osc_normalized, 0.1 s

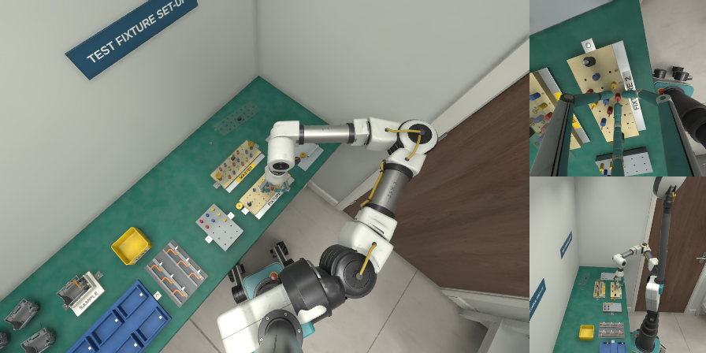R 408 -180 40, 1 6 -100, -92 40 1, 20, tips 0 -17 199, 14 7 199, -14 8 199. Base. Camera 151 -32 938, 33 -15 -93, -42 -91 0

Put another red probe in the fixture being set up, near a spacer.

[-0.012, 0.101, 0.085, -0.005, 0.004, 0.000, 0.77, 0.000, 0.000, 0.000, 0.000, 0.000, 0.000, 0.000, 0.000, 0.000, 0.000, 0.000, 0.000]
